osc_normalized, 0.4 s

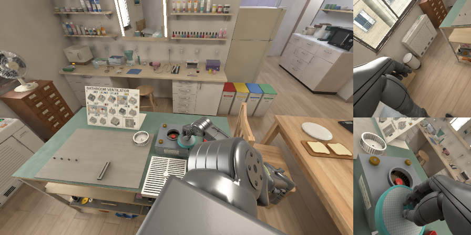R 264 -532 161, 1 0 -100, 81 -59 1, 6, tips 13 28 104, 21 45 105, 6 50 106, -8 35 47, -18 34 43. L 383 415 421, 0 0 -100, -100 0 0, 81, tips 13 10 103, 18 -89 104, 3 -90 105, -11 -90 102, -24 -88 86. Base. Head -62 42. Camera 89 -74 754, 34 -66 -67, -89 -46 0

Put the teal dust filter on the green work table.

[-0.441, 0.142, -0.241, -0.001, 0.007, -0.387, 1.00, 0.000, 0.000, 0.000, 0.001, 0.007, -0.001, 0.000, 0.000, 0.000, -0.006, 0.010, -0.009, -0.002, 0.006, 0.001, -0.004, 0.004, 0.000, 0.000, 0.000, 0.000, -1.00, 0.000, 0.000, 0.000, 0.000, 0.000, 0.000, 0.000, 0.000, 0.000, 0.000, 0.000, 0.000, 0.000, 0.000, 0.000, 0.000, 0.000, 0.000, 0.000, 0.000]
